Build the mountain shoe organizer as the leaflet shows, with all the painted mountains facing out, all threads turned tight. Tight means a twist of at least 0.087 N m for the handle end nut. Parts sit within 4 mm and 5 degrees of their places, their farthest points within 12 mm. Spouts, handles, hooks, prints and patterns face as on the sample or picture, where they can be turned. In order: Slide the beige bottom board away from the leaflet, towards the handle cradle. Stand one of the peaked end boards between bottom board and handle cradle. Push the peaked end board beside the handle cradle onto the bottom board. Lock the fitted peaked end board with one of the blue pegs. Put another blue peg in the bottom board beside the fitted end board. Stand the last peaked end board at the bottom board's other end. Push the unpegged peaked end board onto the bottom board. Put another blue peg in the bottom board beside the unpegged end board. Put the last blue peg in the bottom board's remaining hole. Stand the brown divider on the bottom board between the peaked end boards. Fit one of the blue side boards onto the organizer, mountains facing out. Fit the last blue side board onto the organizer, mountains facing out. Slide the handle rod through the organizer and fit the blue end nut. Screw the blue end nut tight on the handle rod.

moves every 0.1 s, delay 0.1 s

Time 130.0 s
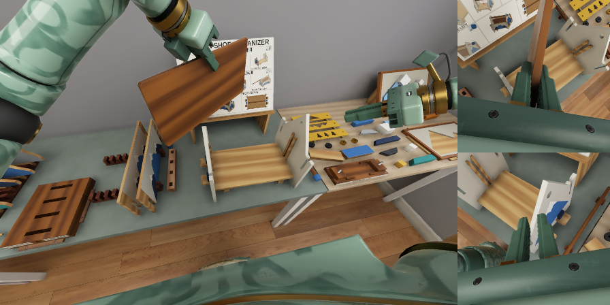C551 R586567337438565544558500581012e633509245 L495541352539578549578500438009e418534296

L547505500500509500500
L541515500500509499500
L532528499500509499500
L525539498500509500500
L522544497500509500500
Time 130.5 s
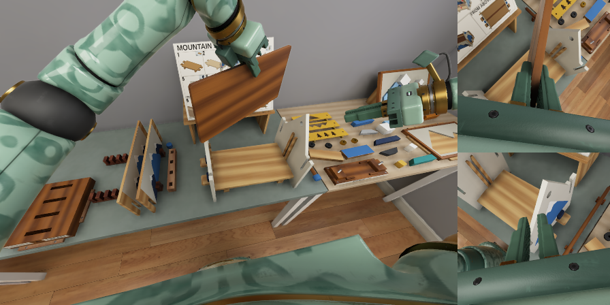C551 R586567337438565544558500581012e633509245 L520548352547578542566500425009e437537299

L520544496500508499500
L514535497500506499500
L508522498500504500500
L503510498
hold
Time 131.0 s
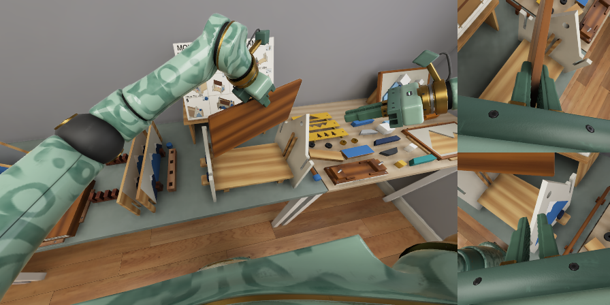C551 R586567337438565544558500581012e633509245 L530568351553577535556500417009e441550298

hold
hold
hold
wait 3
L499499499500502500500
L499500499500505500500
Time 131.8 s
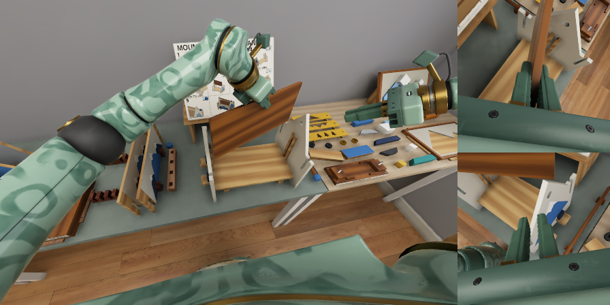C551 R586567337438565544558500581012e633509245 L530569351553577535555500417009e441550298

L500501499500508500500e502504499
L501502499500510500500
L502502499500511500500
L501502499500512500500
L500502499501513500500
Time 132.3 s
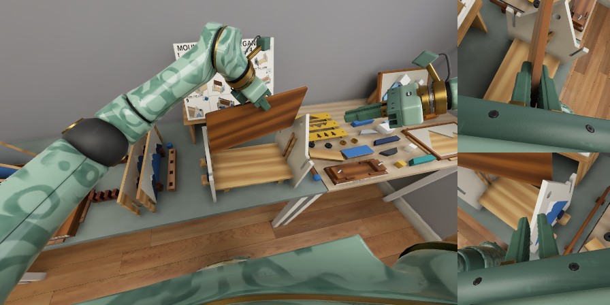C551 R586567337438565544558500581012e633509246 L530571351558578524539499408009e442552298

L500503499501513500500
L501503499500512500500
L501504499500510500500
L500507499500506500500
L499511499500502500500
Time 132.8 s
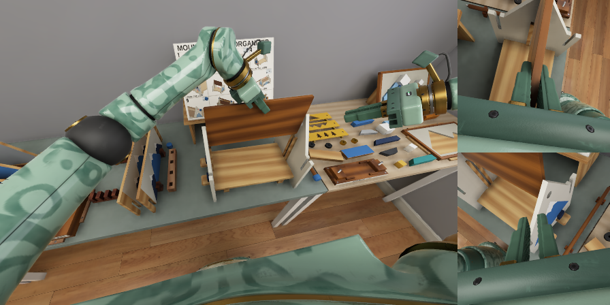C551 R586567337438565544558500581012e633509246 L531573350562577511518500402009e444551298

L499514500
L499515500
L500521499500500500500
L500527500
L499531500
